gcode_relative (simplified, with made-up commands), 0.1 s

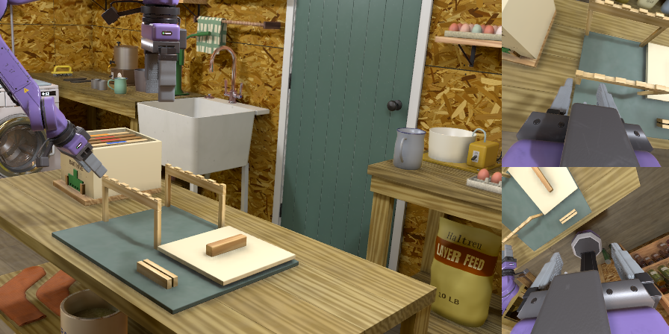R 583 -71 1302, 0 0 -100, 0 -100 0, 94. L 525 376 1031, 60 26 -75, 38 -92 -1, 48. Base. Camera 315 -1147 1464, 38 89 -26, 92 -38 5

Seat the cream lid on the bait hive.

T2 G91 G1 X12.7 Y-18.4 Z3.2 A-0.2 B-0.1 C0.5 S47.7
